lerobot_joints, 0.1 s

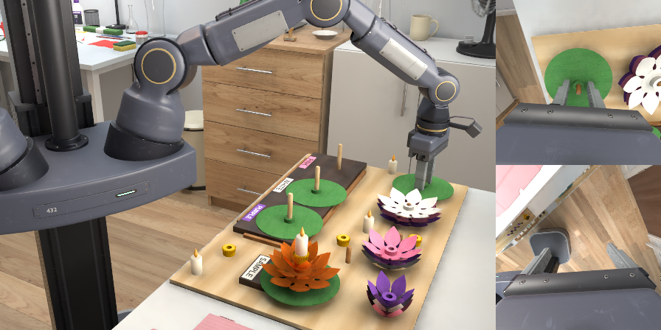R joints 9 8 -10 96 -19 70 -14, 395 -392 283, 0 0 -100, 0 -100 0, 110. L joints 52 50 -19 59 7 55 -43, 329 699 32, 0 0 -100, 38 -92 0, 34. Torso joints 511. Base. Camera 1106 -193 585, -79 44 -42, 49 87 0
{"right_j1.pos": 9.0, "right_j2.pos": 8.3, "right_j3.pos": -10.3, "right_j4.pos": 95.9, "right_j5.pos": -18.6, "right_j6.pos": 70.1, "right_j7.pos": -13.6, "right_grip.pos": 100, "left_j1.pos": 51.8, "left_j2.pos": 50.2, "left_j3.pos": -19.4, "left_j4.pos": 58.5, "left_j5.pos": 6.8, "left_j6.pos": 55.2, "left_j7.pos": -42.8, "left_grip.pos": 31, "t1.pos": 510.8, "forward.pos": 0.0, "left.pos": 0.0, "turn_left.pos": 0.0}

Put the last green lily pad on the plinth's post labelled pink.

{"right_j1.pos": 9.0, "right_j2.pos": 8.3, "right_j3.pos": -10.3, "right_j4.pos": 95.9, "right_j5.pos": -18.6, "right_j6.pos": 70.1, "right_j7.pos": -13.6, "right_grip.pos": 100, "left_j1.pos": 51.6, "left_j2.pos": 49.8, "left_j3.pos": -19.5, "left_j4.pos": 59.2, "left_j5.pos": 6.8, "left_j6.pos": 54.5, "left_j7.pos": -42.7, "left_grip.pos": 15, "t1.pos": 510.8, "forward.pos": 0.0, "left.pos": 0.0, "turn_left.pos": 0.0}
